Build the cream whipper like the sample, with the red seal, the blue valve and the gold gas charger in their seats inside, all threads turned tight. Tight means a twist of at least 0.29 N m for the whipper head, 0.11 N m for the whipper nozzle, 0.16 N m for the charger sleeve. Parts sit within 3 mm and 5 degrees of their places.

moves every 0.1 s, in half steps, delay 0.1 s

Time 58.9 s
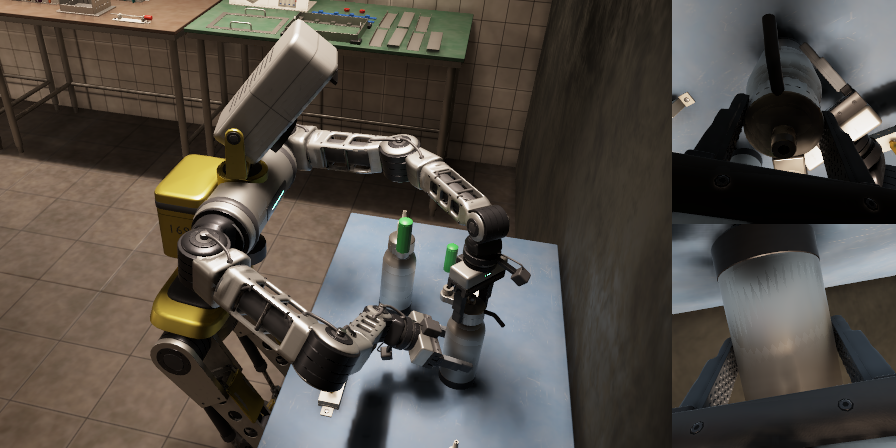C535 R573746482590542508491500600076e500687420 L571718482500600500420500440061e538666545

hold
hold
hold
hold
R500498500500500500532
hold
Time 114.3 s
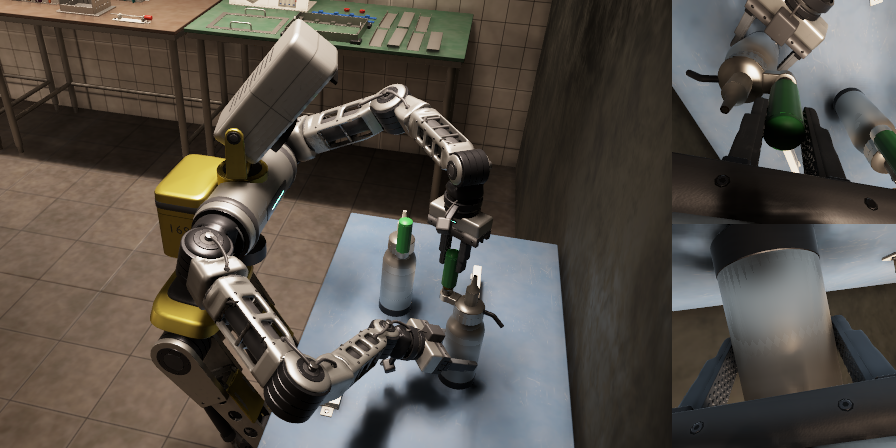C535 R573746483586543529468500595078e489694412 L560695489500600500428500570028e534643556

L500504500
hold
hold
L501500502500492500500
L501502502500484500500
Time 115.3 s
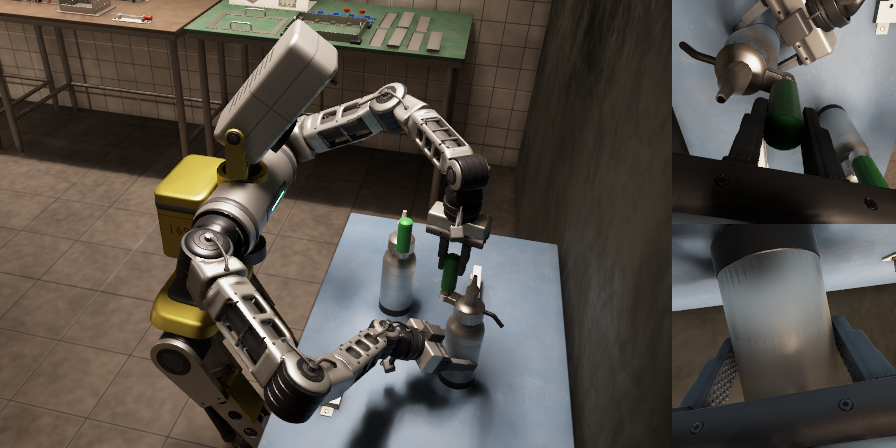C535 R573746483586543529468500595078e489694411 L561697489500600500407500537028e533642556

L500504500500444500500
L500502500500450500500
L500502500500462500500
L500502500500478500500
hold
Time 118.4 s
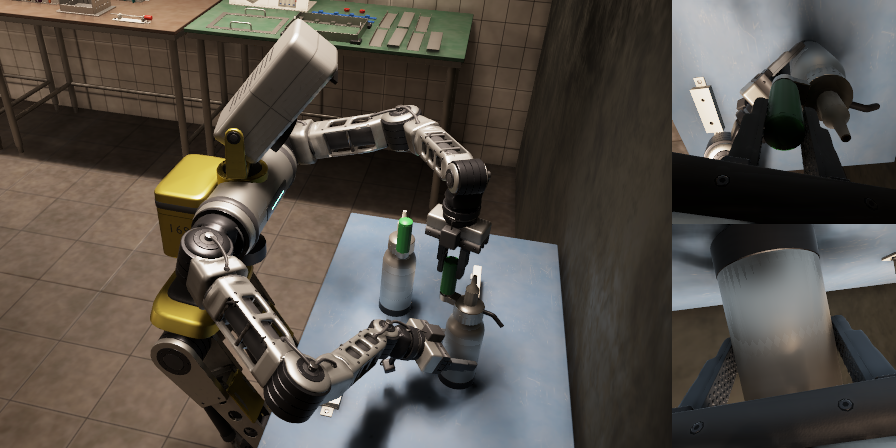C535 R573746483586543529468500595078e489694412 L560699490500600500570500429028e540655558

L500500500500618500500
L500500500500618500500e502508499
L500500500500618500500
L500500500500620500500
L500500500501620502500e500506500
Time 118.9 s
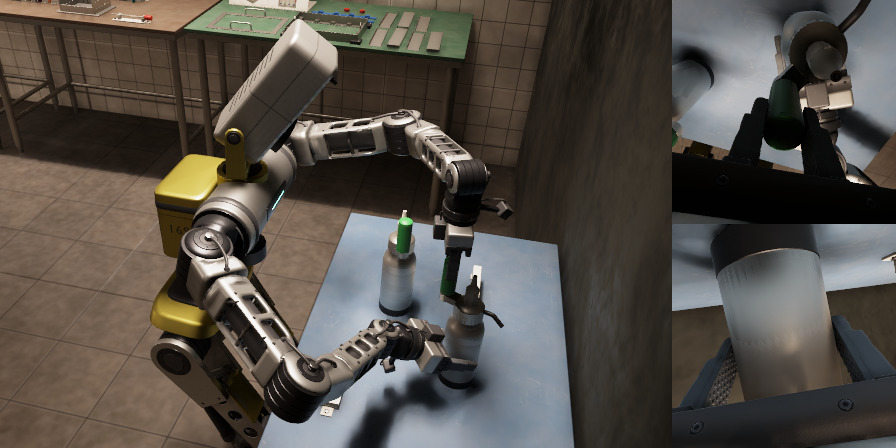C535 R573746483586543529468500595078e489694412 L560699490500600500469500405028e540658557

L500500500501610502500
L500500500500570500500
hold
hold
L500500500501500502500
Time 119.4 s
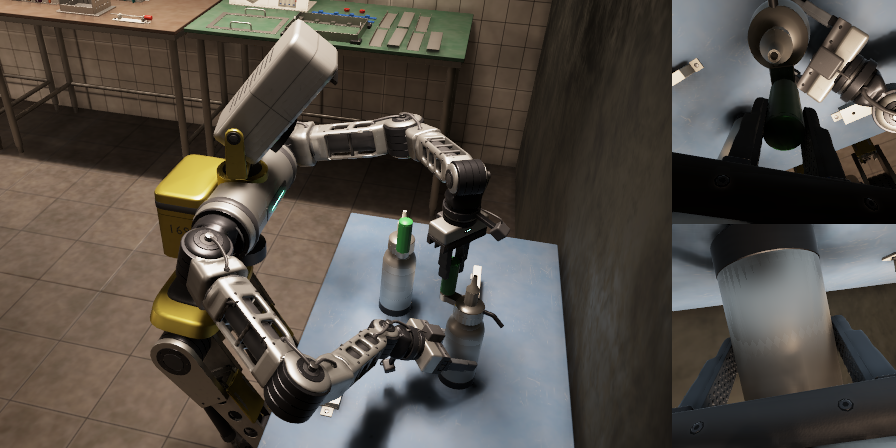C535 R573746483586543529468500595078e489694412 L560699489500600500418500443028e540658557

hold
hold
L498500501500500500512
hold
hold
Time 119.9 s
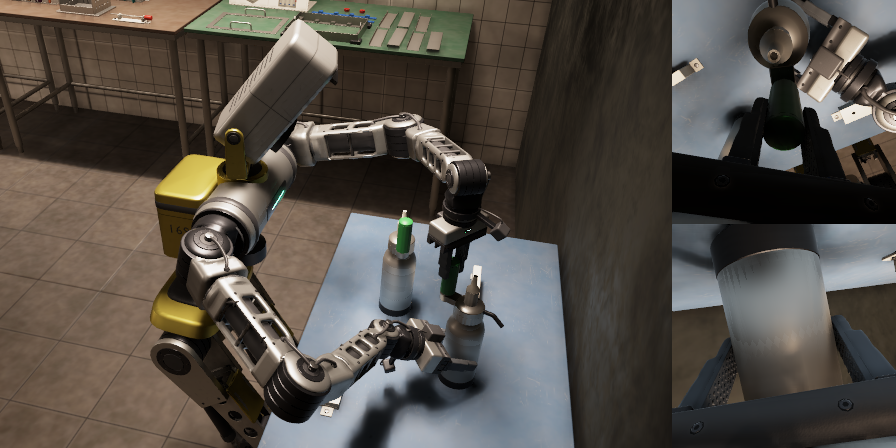C535 R573746483586543529468500595078e489695411 L560699489500600500418501443041e540658557

hold
L500500500500492500500
L500500500500452500500
L500502500500408500500e498492501
L500502500500386500500
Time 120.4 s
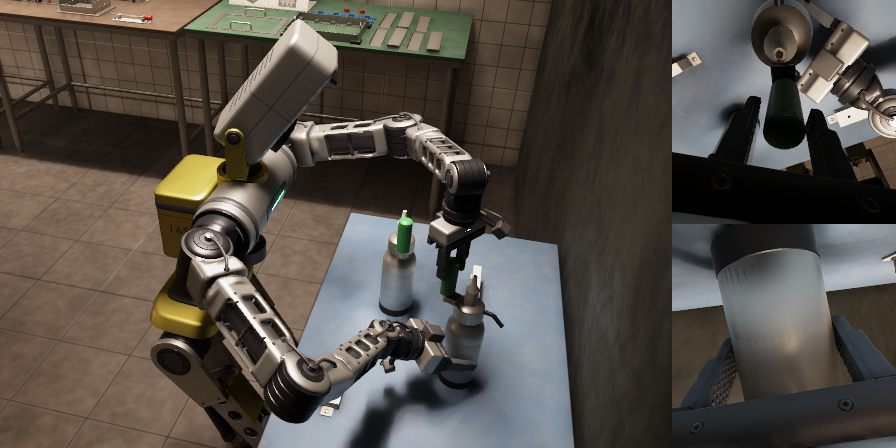C535 R573746483586543529468500595078e489694411 L560699490500600500434500425040e540658557

L500500500500382500500
L500498500500382500500e496488501
L500500500500382500500
L500500500500382500500
L500500500500382500500e496488501
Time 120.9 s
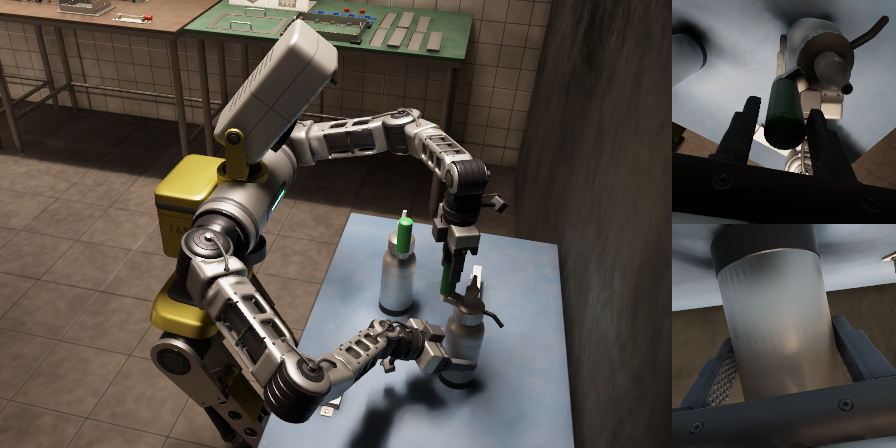C535 R573746483586543529468500595078e489695411 L560699490500600500536500407040e540656557

L500500500500382500500
L500500500500382500500
L500500500500382500500e496488501
L500500500500382500500
L500500500500384500500e494484500
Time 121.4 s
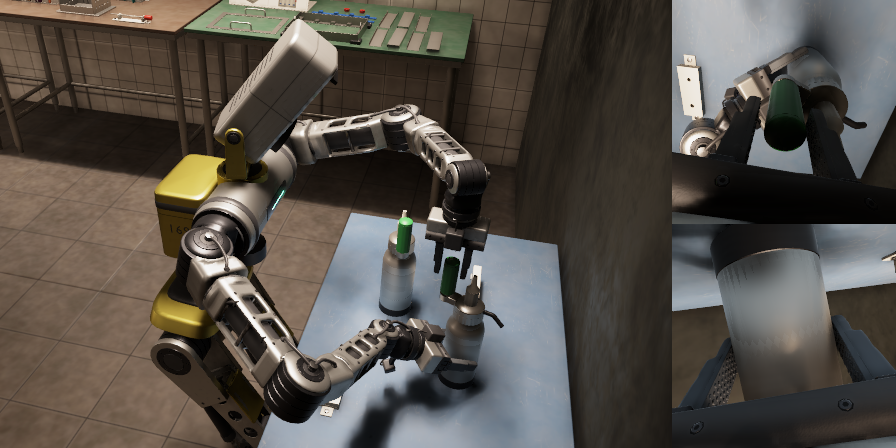C535 R573746483586543529468500595078e489694412 L560699490500600500599500489040e539652558

L500500500500384500500
L500498500500382500500
L500500500500382500500e494486500
L500500500500382500500
L500500500500382500500
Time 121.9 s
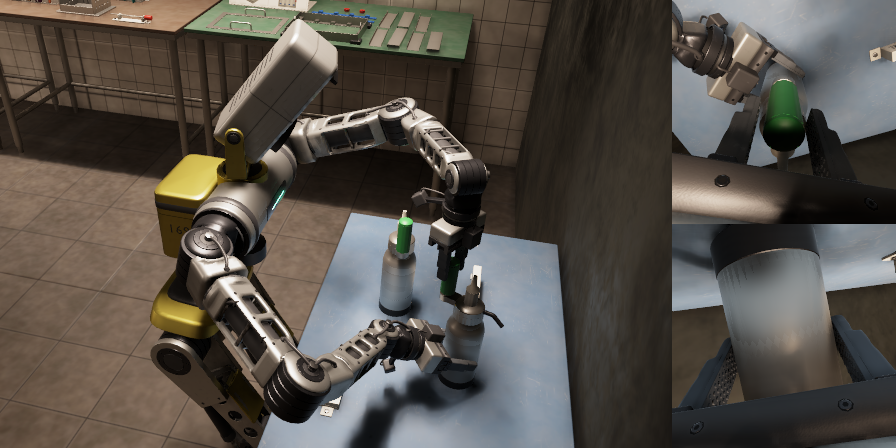C535 R573746483586543529468500595078e489694411 L560699490500600500556500583040e537649558

L500500500500382500500e491484499
L500500500500382500500
L500500500500382500500e490482497
L502500499500382500500
L502500499500382500500e490482495
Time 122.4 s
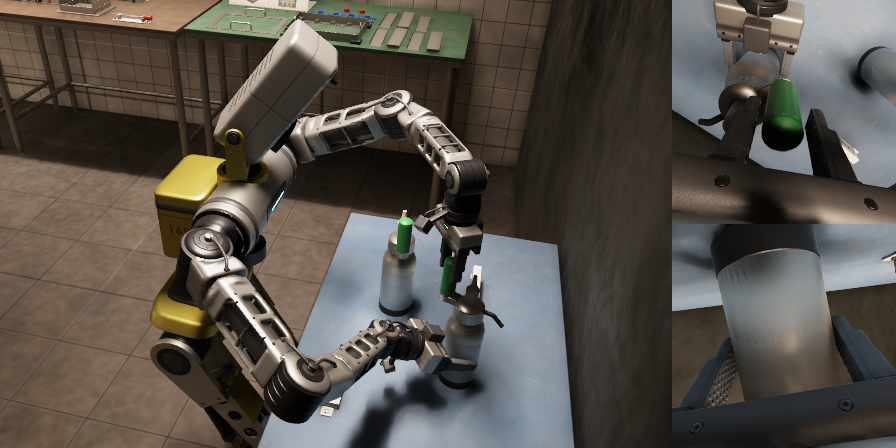C535 R573746483586543529468500595078e489694411 L560699490500600500462499592040e535646557

L500500500500390500500
L498500501499432498500
L498500501500476500460
L502500499500496500500
hold
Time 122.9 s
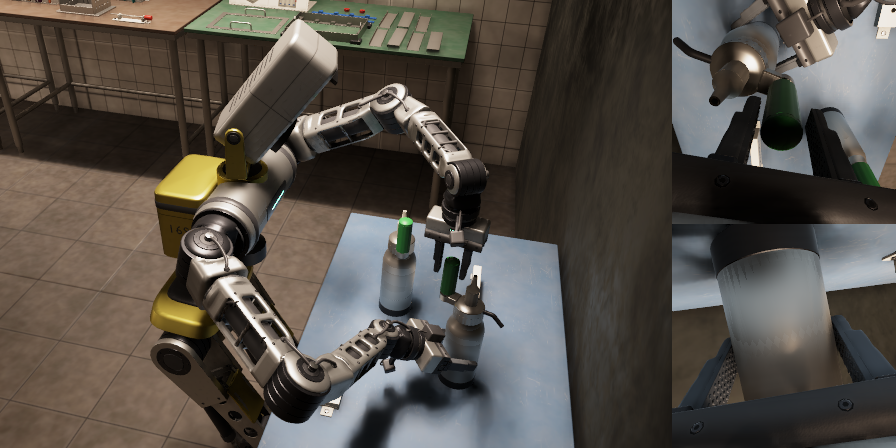C535 R573746483586543529468500595078e489694411 L560699490500600500409500542028e534642556

hold
L500500500500508500500
L500500500500546500500
L498500501500588500500e506510506
L498500501498608501500
